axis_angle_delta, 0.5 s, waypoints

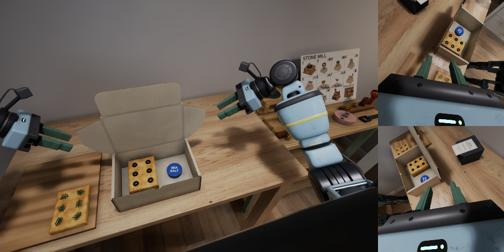R 526 -264 213, 26 72 -65, 94 -35 -1, 44. L 524 215 207, 9 -65 -76, -95 -28 13, 44. Base. Camera 97 -23 584, 70 -21 -68, -28 -96 0

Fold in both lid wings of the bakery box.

right position: 2.3 2.3 1.3; rotation: 0.27 -0.07 0.96 20.8
left position: 2.4 0.1 2.1; rotation: -0.60 -0.41 -0.69 22.8
base: 0.0 0.0 0.0
